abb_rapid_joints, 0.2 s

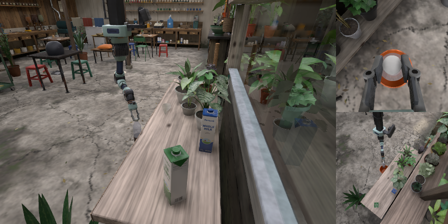R joints 50 -36 125 1 -48 0, 175 -208 644, 42 -49 -76, -77 -64 0, 32. Torso joints 133. Base. Camera 733 -1462 1449, -19 86 -48, 98 22 1
MoveAbsJ [50.3,-36.5,124.6,0.5,-48.0,-0.4], vmax, fine, tool0;
g_MoveTo 32.3;
Set_torso [133.3];
Set_base [0.0,0.0,0.0];

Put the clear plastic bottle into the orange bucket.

MoveAbsJ [50.2,-36.6,125.3,0.5,-48.6,-0.4], vmax, fine, tool0;
g_MoveTo 29.1;
Set_torso [108.2];
Set_base [0.0,-0.1,0.0];
